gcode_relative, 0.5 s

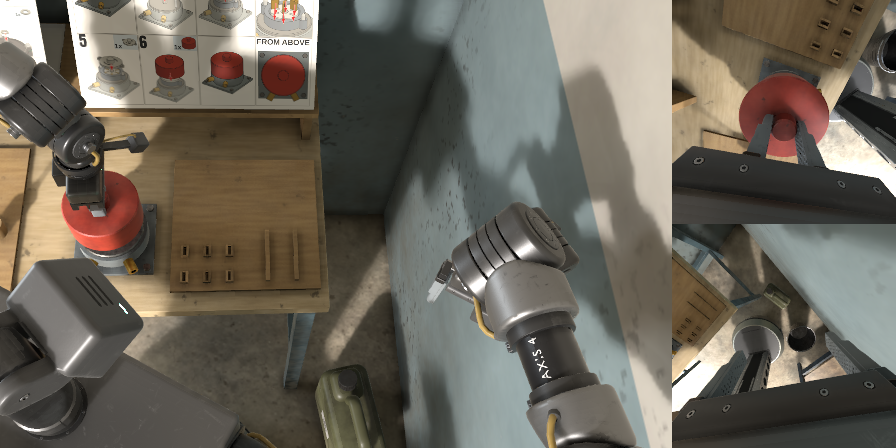R 402 -374 341, 0 0 -100, 0 -100 0, 110. L 366 226 155, 0 0 -100, -82 -57 0, 31. Camera 18 -257 1210, 43 11 -90, 44 -89 10

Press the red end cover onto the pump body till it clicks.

T2 G91 G1 X-0.4 Y-0.6 Z-6.2 A0.0 B0.0 C0.0 S0.0
